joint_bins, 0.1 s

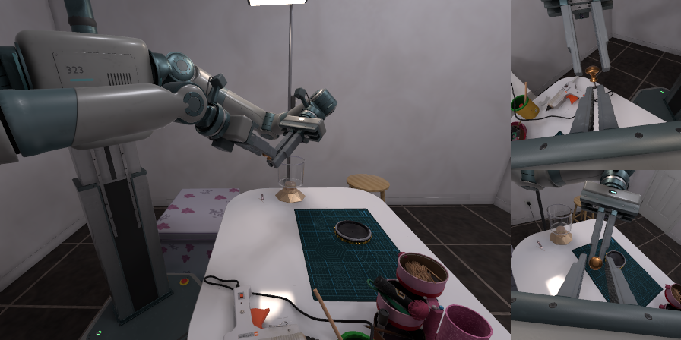R joints 81 13 -89 106 -99 34 -4, 500 254 1095, -4 84 -54, 99 9 6, 35. L joints 21 55 -8 107 -66 86 -60, 500 287 1058, 0 -85 -53, -100 0 0, 8. Torso joints 786. Camera 925 -165 1272, -69 62 -36, 68 74 -3

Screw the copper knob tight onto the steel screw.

135 123 126 124 134 139 129 70 128 128 128 128 128 128 128 0 128
